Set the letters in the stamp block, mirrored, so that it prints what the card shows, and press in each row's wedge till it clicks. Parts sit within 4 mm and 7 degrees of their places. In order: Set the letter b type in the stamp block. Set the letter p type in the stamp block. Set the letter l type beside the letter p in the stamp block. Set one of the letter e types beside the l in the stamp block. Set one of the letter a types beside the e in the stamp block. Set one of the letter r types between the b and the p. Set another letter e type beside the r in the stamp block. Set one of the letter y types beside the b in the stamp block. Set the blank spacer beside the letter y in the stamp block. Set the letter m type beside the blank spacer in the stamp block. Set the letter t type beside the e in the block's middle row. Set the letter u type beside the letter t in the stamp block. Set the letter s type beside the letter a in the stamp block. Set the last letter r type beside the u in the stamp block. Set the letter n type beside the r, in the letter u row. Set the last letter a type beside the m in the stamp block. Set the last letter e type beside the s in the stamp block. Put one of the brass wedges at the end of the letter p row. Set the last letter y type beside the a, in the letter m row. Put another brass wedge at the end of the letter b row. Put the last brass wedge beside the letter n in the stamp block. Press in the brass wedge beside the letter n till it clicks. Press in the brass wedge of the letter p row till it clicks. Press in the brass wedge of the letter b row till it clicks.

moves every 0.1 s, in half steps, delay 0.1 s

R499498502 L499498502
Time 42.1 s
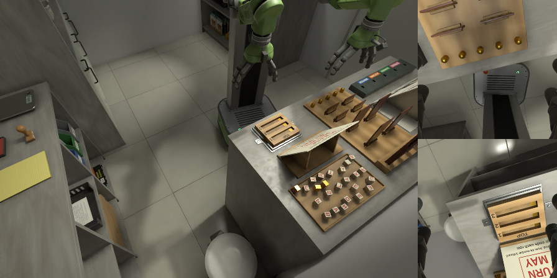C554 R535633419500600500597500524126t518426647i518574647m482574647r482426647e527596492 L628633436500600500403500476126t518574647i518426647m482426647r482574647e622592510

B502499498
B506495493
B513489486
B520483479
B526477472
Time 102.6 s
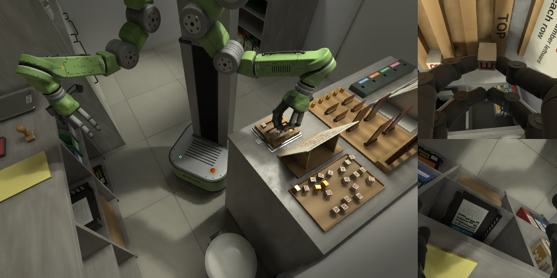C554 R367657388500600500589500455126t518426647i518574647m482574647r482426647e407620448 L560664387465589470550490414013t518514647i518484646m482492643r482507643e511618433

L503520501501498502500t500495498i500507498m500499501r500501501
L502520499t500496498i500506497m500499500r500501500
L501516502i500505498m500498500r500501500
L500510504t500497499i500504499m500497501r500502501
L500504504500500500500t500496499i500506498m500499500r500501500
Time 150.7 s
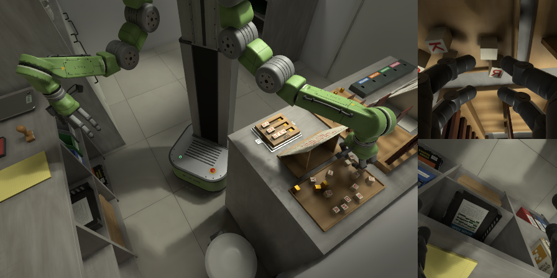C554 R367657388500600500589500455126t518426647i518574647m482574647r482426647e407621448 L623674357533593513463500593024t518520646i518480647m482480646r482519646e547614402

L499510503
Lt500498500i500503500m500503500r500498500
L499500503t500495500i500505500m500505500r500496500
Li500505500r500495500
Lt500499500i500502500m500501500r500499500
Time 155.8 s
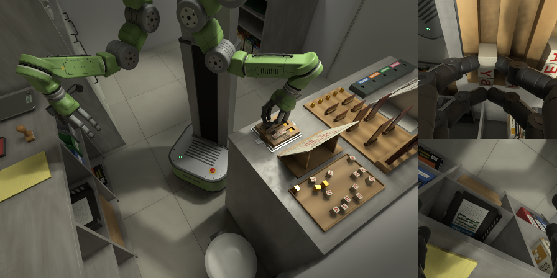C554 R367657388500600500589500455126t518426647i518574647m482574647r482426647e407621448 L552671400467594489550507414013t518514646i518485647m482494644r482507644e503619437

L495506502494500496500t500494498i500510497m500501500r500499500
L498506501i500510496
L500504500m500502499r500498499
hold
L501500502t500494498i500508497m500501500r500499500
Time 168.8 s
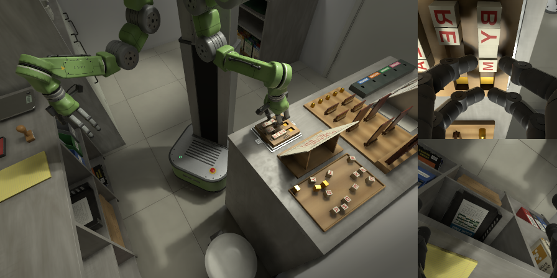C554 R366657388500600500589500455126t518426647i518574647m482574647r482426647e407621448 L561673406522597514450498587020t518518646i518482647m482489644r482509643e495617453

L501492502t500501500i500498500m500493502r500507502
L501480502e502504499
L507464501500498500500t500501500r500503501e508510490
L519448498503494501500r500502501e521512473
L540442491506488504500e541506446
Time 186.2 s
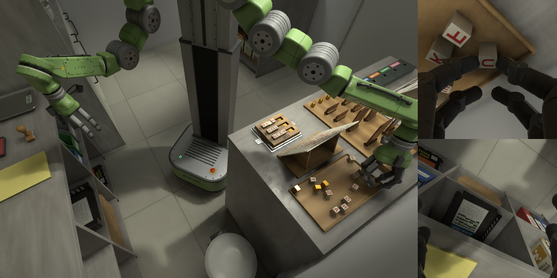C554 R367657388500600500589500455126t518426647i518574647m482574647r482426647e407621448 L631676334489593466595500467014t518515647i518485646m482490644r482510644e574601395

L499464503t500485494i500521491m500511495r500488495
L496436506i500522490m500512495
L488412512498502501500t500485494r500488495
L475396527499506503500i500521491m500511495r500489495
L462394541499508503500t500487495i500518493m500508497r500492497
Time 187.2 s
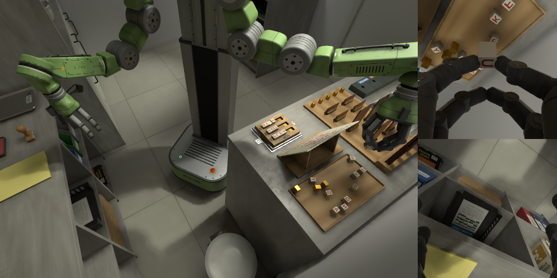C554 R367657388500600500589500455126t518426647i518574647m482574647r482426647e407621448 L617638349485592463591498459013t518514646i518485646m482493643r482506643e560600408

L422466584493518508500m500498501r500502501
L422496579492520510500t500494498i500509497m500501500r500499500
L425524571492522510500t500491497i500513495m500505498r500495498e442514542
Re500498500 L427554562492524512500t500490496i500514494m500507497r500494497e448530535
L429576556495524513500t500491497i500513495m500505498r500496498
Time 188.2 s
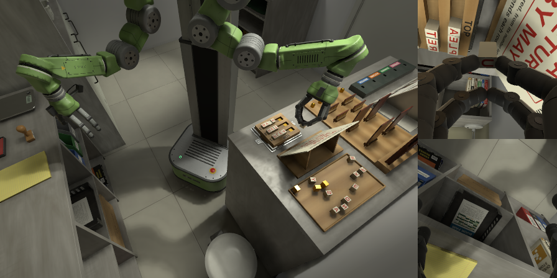C554 R367657388500600500589500455126t518426647i518574647m482574647r482426647e407621448 L575654384464587466568500426014t518514646i518485647m482493644r482507644e526611428

L428538554501526478500t500495498i500507497m500499500r500501500
L448524541498520481500t500496498i500506498m500497500r500503500e424518526
L469516525499512487500t500497499i500505499m500496501r500504501
L490508511i500504499
L499504503500502500500t500494498i500509497m500502499r500498499
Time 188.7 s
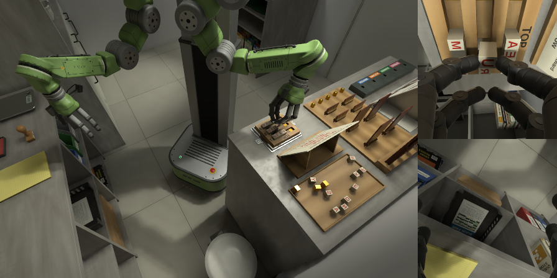C554 R366657388500600500589500455126t518426647i518574647m482574647r482426647e407620448 L559664396474593474550490414014t518515646i518485647m482490645r482509645e504619436

Lt500492497i500513495m500507497r500493497
L501500502i500512495m500506497r500494497
L501502502i500511496m500503499r500497499
L502512499500498500500i500510497m500501500r500499500
L504520498503496501500t500493498
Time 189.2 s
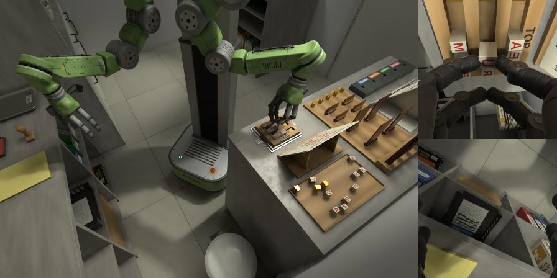C554 R367657388500600500589500455126t518426647i518574647m482574647r482426647e407620448 L559664396474593474549490414013t518515646i518485647m482493643r482507643e503619436

L502520499i500509497m500501500r500499500
L501516502t500494498i500509497m500499500r500501500
Lt500496499i500507498m500498501r500502501
L500504504i500506498m500497501r500503501
L501504502505500502500t500497499i500505498m500497501r500503501
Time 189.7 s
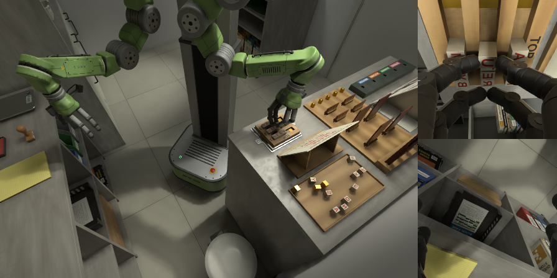C554 R367657388500600500589500455126t518426647i518574647m482574647r482426647e407620448 L559669396474593475551491414014t518515647i518485647m482492644r482508644e503622436

L501506497511500504500i500504498m500497501r500503501
L500510496511500506500t500497499
L499514494511500506500i500503499m500498501r500502501
L498510496507500506500i500504499
Lm500500501r500499500
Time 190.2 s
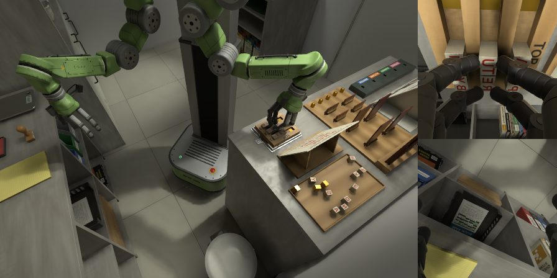C554 R367657388500600500589500455126t518426647i518574647m482574647r482426647e407620448 L559671395470594482551500414014t518515647i518485647m482488645r482511645e507621435

L499500503r500499500
Lr500501500
Lt500497499i500502500r500501500
Lt500499500i500501500
Lt500501500i500499500m500499500
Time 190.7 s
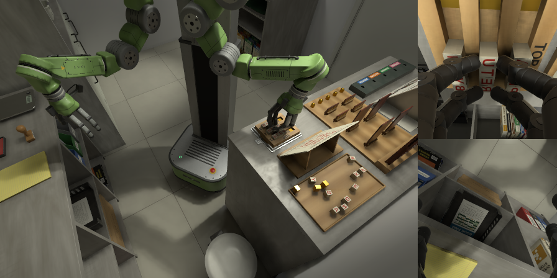C554 R367657388500600500589500455126t518426647i518574647m482574647r482426647e407620448 L559672394469594483551501414014t518516647i518485647m482488646r482512646e508621435

Lt500501500i500498500m500498500r500501500
Lt500502500i500497500m500497500r500502500
Lt500503500i500496500m500496500r500503500
Lt500504500i500494500m500496500r500504500
Lt500505500i500494501
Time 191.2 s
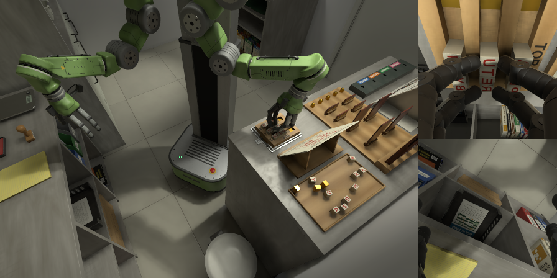C554 R366657388500600500589500455126t518426647i518574647m482574647r482426647e407620448 L558671394469594483551501414016t518517647i518485646m482486646r482513646e508621435

Lt500505500i500493501
Lt500506501i500492502
L501498502t500507501i500490502m500498500r500502500
L501488502i500490502r500503500
L503476501i500489502m500498500r500503501
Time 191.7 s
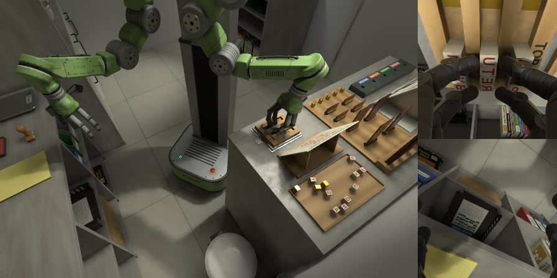C554 R366657388500600500589500455126t518426647i518574647m482574647r482426647e407620448 L558671395469594483551501414020t518519646i518483645m482483646r482517646e508621435

L511462495497498503500
L522458490497496508500t500499500i500501500m500499500
L547470479494492511500t500496499i500505499
L573482467492488512500i500506499
L588480462495486504500t500497500
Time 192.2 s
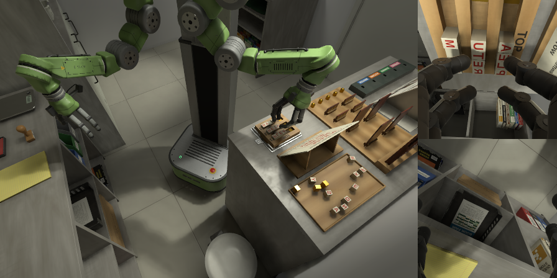C554 R366657388500600500589500455126t518426647i518574647m482574647r482426647e407620448 L563663392465591480554502416031t518523647i518476647m482481646r482520647e515614432

L592470461501486493500i500502500
L583446465505486478500
L571422468506484469500
L559410465506482469500
L550410455506480475500
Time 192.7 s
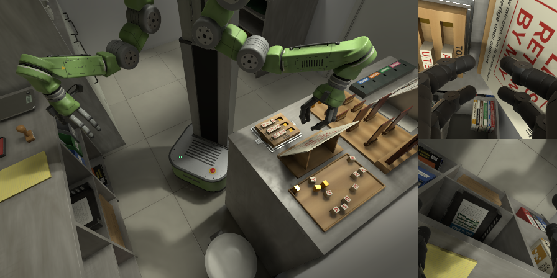C554 R367657388500600500589500455126t518426647i518574647m482574647r482426647e407620448 L586652381477595477564497423024t518520647i518480646m482480646r482520647e532610425

L543424439509476481500
L536444424509472485500
L529472410510466493500
L521500401511464500500
L513528398508462503500
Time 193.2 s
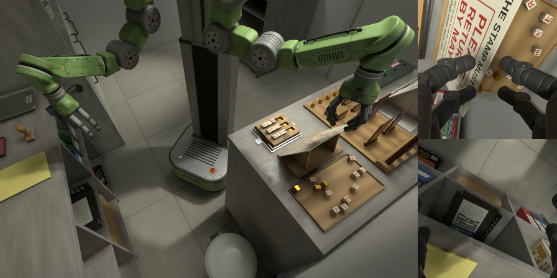C554 R367657388500600500589500455126t518426647i518574647m482574647r482426647e407620448 L598635363497599483580493441024t518520647i518480646m482480646r482520647e541601414

L506548401506460504500
L497564407502460505500
L490576415500458504500
L484586426495456502500
L479592435489454500500
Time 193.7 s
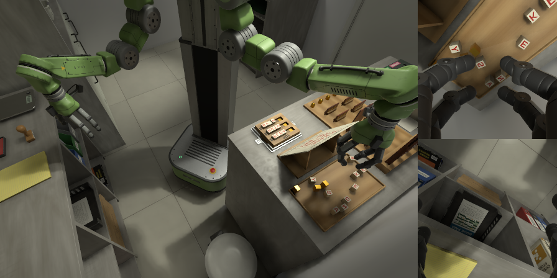C554 R367657388500600500589500455126t518426647i518574647m482574647r482426647e407621448 L599648336497599489596500474024t518520647i518480646m482480646r482520647e549602397

L474590448482456499500
L472580462479458498500
L476560480482468499500
L483538492487480499500
L491518500493490499500
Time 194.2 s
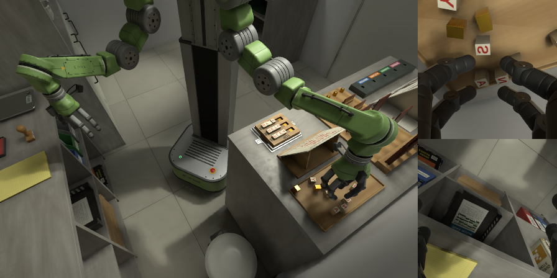C554 R367657388500600500589500455126t518426647i518574647m482574647r482426647e407621448 L593669322503597477599500511024t518520647i518480646m482480646r482520647e543612397

L495506504497496499500
hold
hold
L500510504
L502518504
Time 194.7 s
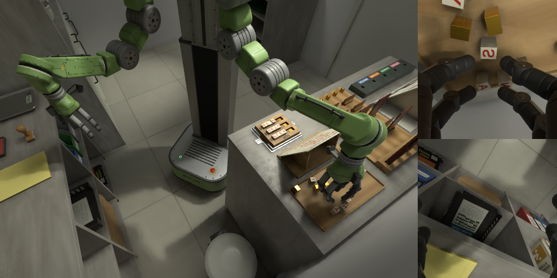C554 R367657388500600500589500455126t518426647i518574647m482574647r482426647e407620448 L592672322505596474599500516024t518520647i518480646m482480646r482520647e541614398

L501518502
L501514502
L499510503
L499504503t500497500i500503500m500502500r500497500
Lt500495500i500505500m500505500r500495500
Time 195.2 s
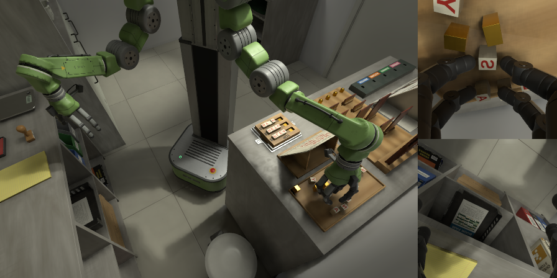C554 R367657388500600500589500455126t518426647i518574647m482574647r482426647e407620448 L593677322504596474599500516024t518520647i518480646m482480646r482520647e542616398

Lt500495500r500495500
Lt500499500i500501500m500501500r500498500
Lt500494498i500509497m500508497r500492497
Lt500488495i500518493m500516493r500483493
L499496503t500483492i500524489m500522489r500477489
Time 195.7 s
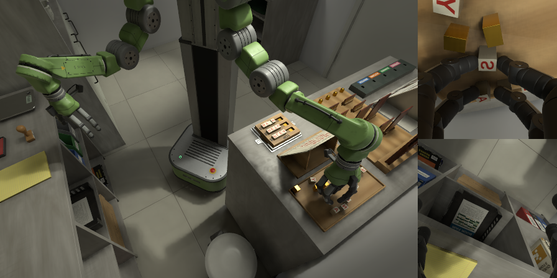C554 R367657388500600500589500455126t518426647i518574647m482574647r482426647e407620448 L593677322504596474599500516016t518515647i518484646m482485646r482514646e542616398

L499486503i500522490m500515493r500484492
L499470503t500485494i500520491m500511496r500489495
L502442504501498502500t500487495i500519492m500509497r500491496
L504418509503496503500t500488495i500517493m500508497r500492497
L507404525506484504500t500489496i500515494m500506498r500494498
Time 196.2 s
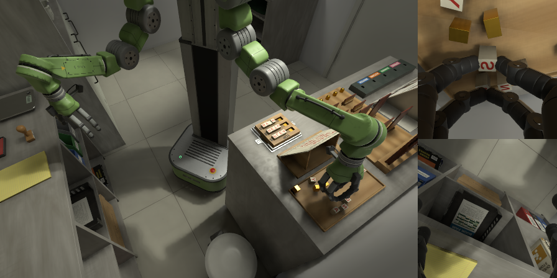C554 R367657388500600500589500455126t518426647i518574647m482574647r482426647e407620448 L593670322504596474599500517012t518514646i518485646m482494643r482505643e542614398

L511402543510472507500t500491497i500512496m500503499r500497499
L513406562510460508500t500493498i500510497m500501500r500499500
L514412575510452508500t500494498i500508497m500499500r500501500
L515422586511444506500t500496499i500506498m500497501r500502501
L513432593512440503500i500505498m500497501r500503501
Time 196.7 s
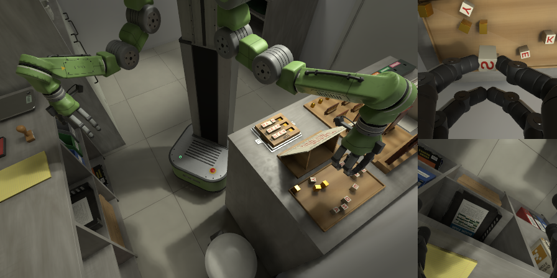C554 R367657388500600500589500455126t518426647i518574647m482574647r482426647e407620448 L596645335505598482590503544014t518514647i518485647m482493644r482507644e542603401

L512444600513434501500t500497499i500504499m500496501r500503501e488478532
Re499498498 L509458603512428497500i500503499r500503501e487500530
L506480600512424492500t500497499m500497501r500503501
L500502597515424489500t500498499
L488528591519424485500i500503499m500498501
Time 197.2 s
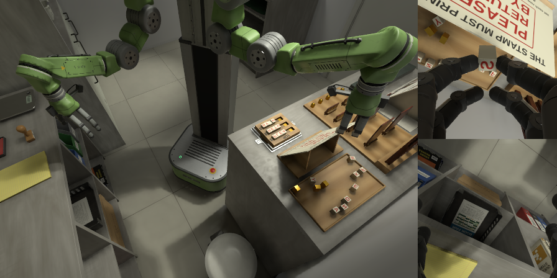C554 R367657388500600500589500455126t518426647i518574647m482574647r482426647e407620448 L599633361514599498546496589015t518515647i518484647m482488645r482510645e538599411

L476550583525426482500r500502500
L460566573520432482500t500497499i500504499m500500501r500501500
L446574566513440481500t500495498i500506498m500503499r500498499
L437576559503450483500t500494498i500508497m500505498r500495498
L434576552493458490500
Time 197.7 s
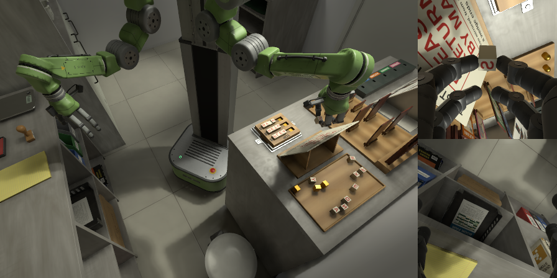C554 R367657388500600500589500455126t518426647i518574647m482574647r482426647e407620448 L591646382522594525481479596015t518515647i518484647m482487646r482512646e526605420

L437570544488466497500r500497499
L444560536487474499500i500507498r500499500
L459544525489480500500t500496498m500499500r500501500
L476528515494488501500t500496499i500506499m500498501r500502501
L490512507496494502500t500497499i500505499m500497501r500503501
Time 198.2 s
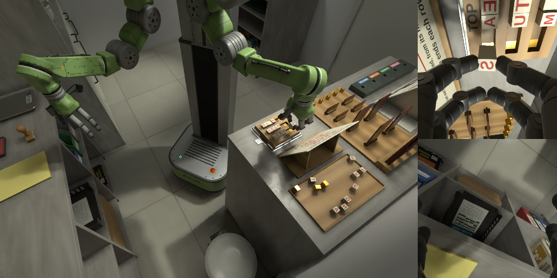C554 R366657388500600500589500455126t518426647i518574647m482574647r482426647e407620448 L576663393520595523452489587014t518514647i518484647m482491644r482508644e512610435

Lt500496499i500506498m500499501r500501501
L501500502i500505498
Lt500497499m500499501r500501501
Li500504499
Lm500498500r500502500
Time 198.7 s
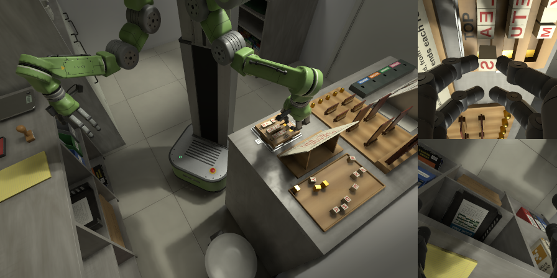C554 R367657388500600500589500455126t518426647i518574647m482574647r482426647e407620448 L574665393518596522450490586014t518515647i518484647m482489646r482510645e511610436

L501504502t500498499i500503499r500502500
L500516500498500501500
L500520500e498516501
Re499500498 L501516502t500496499i500506498m500501500r500498500e500520500
L501512502t500494498i500509497m500505499r500494499
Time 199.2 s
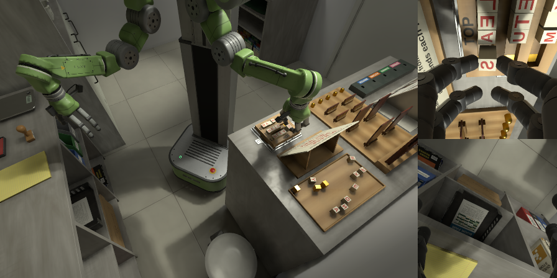C554 R366657388500600500589500455126t518426647i518574647m482574647r482426647e407620448 L574668393518596522450490586015t518515647i518484647m482487646r482512646e511612436

L502506499t500493497i500510496m500506498r500493498
L502504499497500499500t500494498i500509497m500504499r500497499
L499506503492500497500t500496499i500507498m500499500r500501500
L494510507489500494500i500505498r500503501
L492512506488500492500t500497499m500497501r500503501
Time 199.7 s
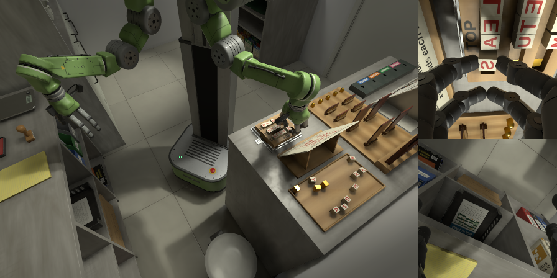C554 R367657388500600500589500455126t518426647i518574647m482574647r482426647e407620448 L574670393519596519450493586014t518515647i518485647m482492644r482507645e510614437

L493510503490500493500i500504499m500497501r500503501
Li500504499
Li500503499m500498501
Lt500498499r500502500
hold
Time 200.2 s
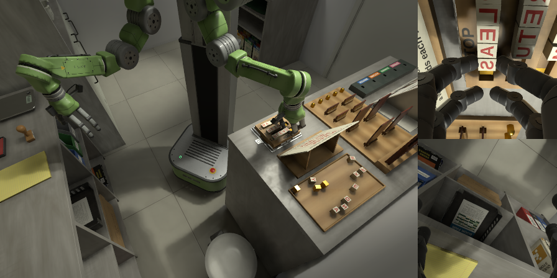C554 R366657388500600500589500455126t518426647i518574647m482574647r482426647e407620448 L573672393523596513450500587015t518515647i518484647m482488646r482511646e506615441

Lm500499500
Li500502499
Lt500499500i500501500
Lt500501500i500499500
Lt500502500i500499500m500499500r500501500
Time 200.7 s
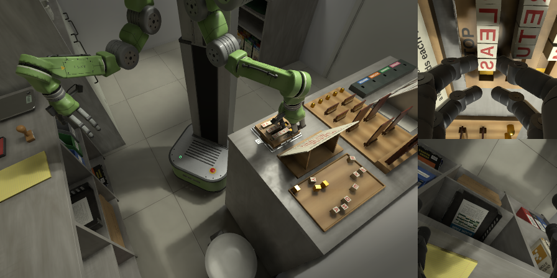C554 R366657388500600500589500455126t518426647i518574647m482574647r482426647e407620448 L573672393523596513450500587016t518515647i518483647m482487646r482512646e506615441

Lt500502500i500498500m500498500r500502500
Lt500503500i500497500m500497500r500503500
Lt500503500m500496501r500504501
Li500499500r500504501
L501498502i500499500m500496501r500504501
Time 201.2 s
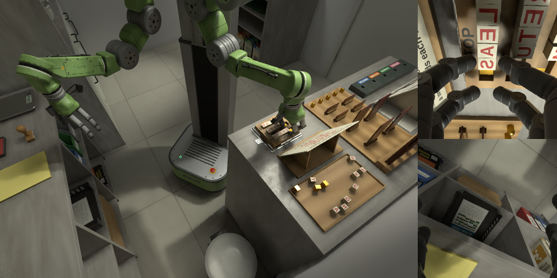C554 R366657388500600500589500455126t518426647i518574647m482574647r482426647e407620448 L573672393523596513450500587022t518519647i518480647m482484646r482515646e506615441

L501486502t500501500m500497500r500503500
L503470501e503506497
L509444496503496497500
L521420488509490491500r500501500
L542412477516484482500
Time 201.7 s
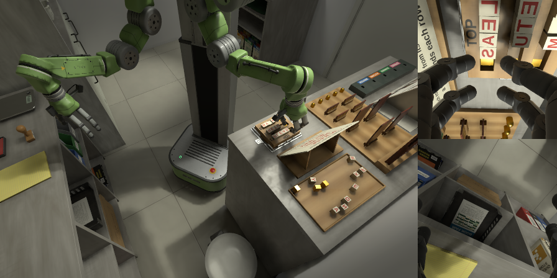C554 R367657388500600500589500455126t518426647i518574647m482574647r482426647e407621448 L574666393524596514449500586025t518520647i518480647m482480647r482519646e507615440

L560414464522476475500
L572420456523470472500
L579426451520468471500
L583436445514466474500
L583446445508466479500
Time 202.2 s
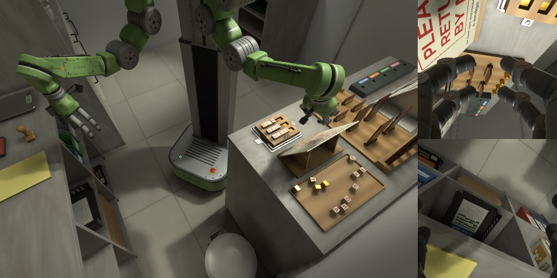C554 R367657388500600500589500455126t518426647i518574647m482574647r482426647e407621448 L590643384538584538430499572025t518520647i518480647m482480647r482520646e523608420

L578462445505466487500
L572480446503466497500
L567502445499464503500
L564520447494462505500
L557542452490462507500
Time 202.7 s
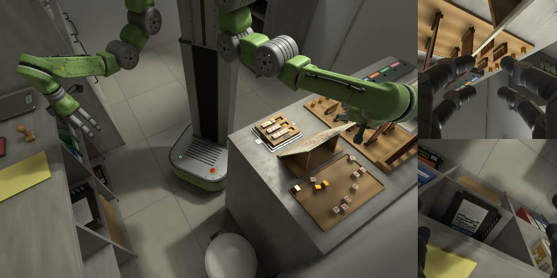C554 R367657388500600500589500455126t518426647i518574647m482574647r482426647e407621448 L611634368529578555410501544025t518520647i518480647m482480647r482520646e545593394

L553562461487460506500
L543584478480458505500
L531602497474456501500
L519608513471458498500
L509602525471464498500
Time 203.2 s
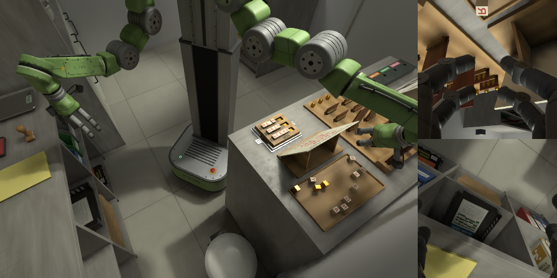C554 R367657388500600500589500455126t518426647i518574647m482574647r482426647e407621448 L623653359503585552400500506025t518520647i518480647m482480647r482520646e567584381

L501584526475472498500
L497556519484482498500
L498530510491490500500
L498512505
hold
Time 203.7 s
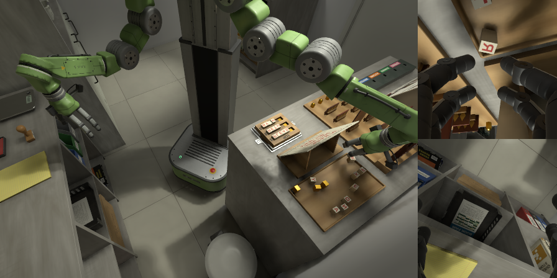C554 R367657388500600500589500455126t518426647i518574647m482574647r482426647e407621448 L624671363493593536402500482025t518520647i518480647m482480647r482520646e570593388

hold
hold
hold
L503500501500526500500
L505504498500550500500
L502508499500538500500
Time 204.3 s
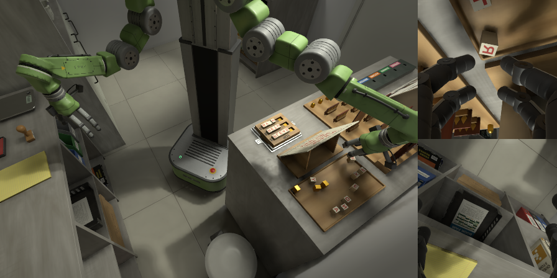C554 R367657388500600500589500455126t518426647i518574647m482574647r482426647e407621448 L624672363496593536401500490025t518520647i518480647m482480647r482520646e569595388

L499512503
L499514503
L501514502
L499512503
Lt500496499i500504499m500503500r500498500
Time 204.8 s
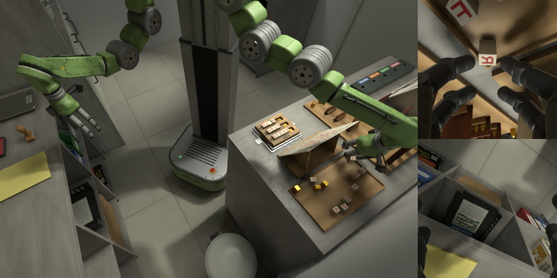C554 R367657388500600500589500455126t518426647i518574647m482574647r482426647e407621448 L625675363502593536400500506025t518520647i518480647m482480647r482520646e566599389

L499500503t500494499i500506499m500505500r500496500
Lm500505500r500496500e495520504
Lt500499500i500501500m500501500r500499500
Lt500494498i500509497m500509497r500491497
Lt500488495i500519492m500518492r500483493e497510503
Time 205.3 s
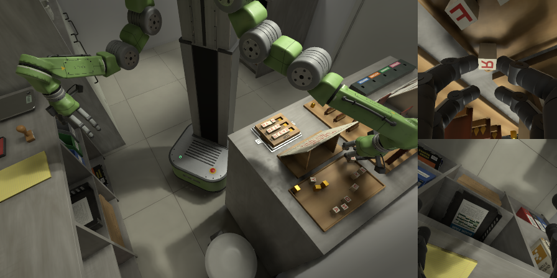C554 R367657388500600500589500455126t518426647i518574647m482574647r482426647e407621448 L625676363502593536400500506016t518516646i518483647m482485647r482516646e566600389

L499496503t500484493i500524489m500523489r500478490
L500484500502508504500m500516492r500485492
L505466496502520510500t500483493r500487494
L511440491506538519500t500485494i500521491m500512495r500488495
L516418491511556528500i500520491m500511495r500489495
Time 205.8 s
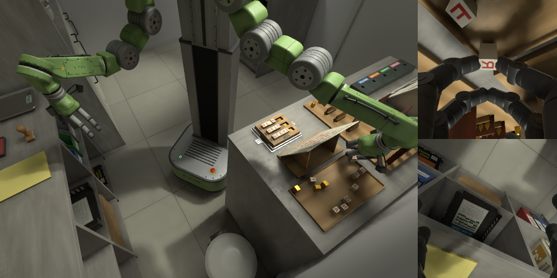C554 R367657388500600500589500455126t518426647i518574647m482574647r482426647e407621448 L625673362501593537401496513012t518514646i518486646m482495642r482506642e567599388

L515400495509568533500t500487495i500519492m500509496r500490496
L511392506503574536500t500489496i500517494m500507497r500493497
L507394521499576536500t500490496i500514495m500505498r500495498
L503400536494578536500t500492497i500512496m500503499r500497499
L499416551490578531500t500493498i500509497m500500499r500499500
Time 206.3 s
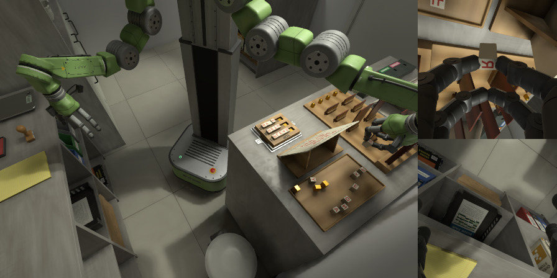C554 R367657388500600500589500455126t518426647i518574647m482574647r482426647e407621448 L629647362500591541433469568013t518514646i518485646m482495643r482507643e570585386

L492432561486578528500t500495498i500507497m500498500r500501500
L486454570485578529500t500496498i500506498m500497501r500503501
L477476576485578529500i500504498m500497501r500504501
L468502580484578532500i500506498m500499501r500502501
L462524576483578534500t500492497i500511496m500504498r500496498e466522561
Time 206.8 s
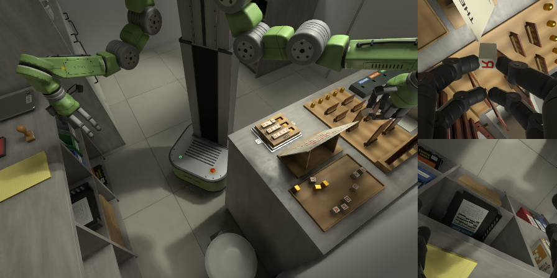C554 R367657388500600500589500455126t518426647i518574647m482574647r482426647e407621448 L627632378501596528507472596014t518515646i518485647m482492644r482509644e563587401

L454550567481576535500t500489496i500517494m500510496r500490496e464528556
L445572553476572535500t500488495i500518492m500511495r500489495e463540550
L437588535471570533500i500517493m500508497r500492497
L430592521466570531500t500490496i500515494m500505498r500494498e460552538
L417580511464570523500t500491497i500513495m500504499r500496499
